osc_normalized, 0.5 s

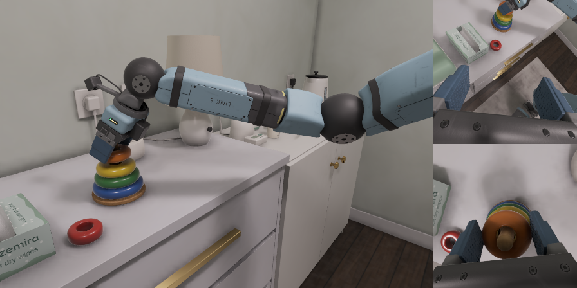R 765 4 982, 47 26 -85, 48 -88 0, 68. L 503 306 1163, 50 -65 -57, -73 -67 12, 94. Camera 222 276 1195, 62 -70 -34, -75 -67 0

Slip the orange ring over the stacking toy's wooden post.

[0.001, -0.004, -0.059, 0.000, 0.000, 0.000, -0.86, 0.000, -0.001, 0.000, 0.000, 0.000, 0.000, -1.00]
